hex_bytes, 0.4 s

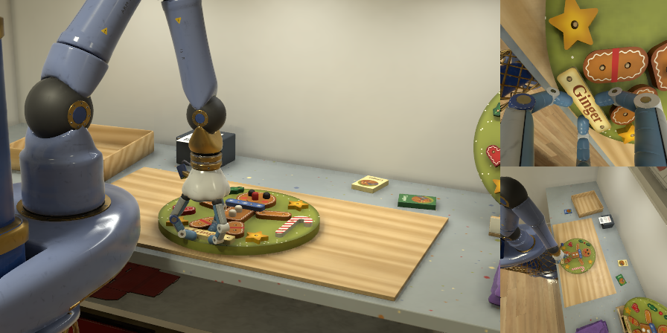R -76 621 1485, 0 100 0, 100 0 8, 35, tips 0 -25 132, 23 13 133, -21 11 132. Base. Camera 650, 0 30 95, 100 -2 0

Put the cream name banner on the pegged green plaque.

80280080F800800800B938007D78008448218117CF818804800800800
